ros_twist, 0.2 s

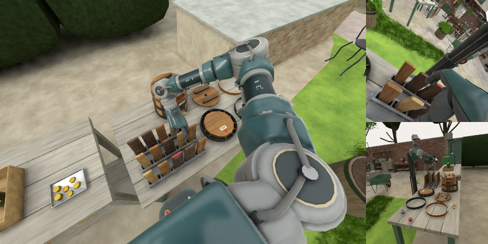R 397 -199 254, 0 -1 -100, -100 0 0, 85, tips 15 -4 124, 24 94 126, 6 98 125, -10 40 66, -21 39 60. Base. Head -31 58. Camera 113 -41 835, 45 -28 -85, -52 -85 0

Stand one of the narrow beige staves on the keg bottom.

twist: {linear: {x: 0.000, y: 0.011, z: -0.172}, angular: {x: 0.00, y: 0.00, z: 0.02}}
gripper: {position: 0.065}
thumb: {thumb_x: 0.000, thumb_y: 0.046, thumb_z: 0.000}
index: {index_x: 0.000, index_y: -0.036, index_z: -0.001}
middle: {middle_x: 0.000, middle_y: -0.038, middle_z: 0.000}
ring: {ring_x: 0.000, ring_y: 0.000, ring_z: 0.000}
little: {little_x: 0.000, little_y: 0.000, little_z: 0.000}
cmd_vel: {linear: {x: 0.000, y: 0.000}, angular: {z: 0.00}}
head: {pan: 0.00, tilt: 0.00}
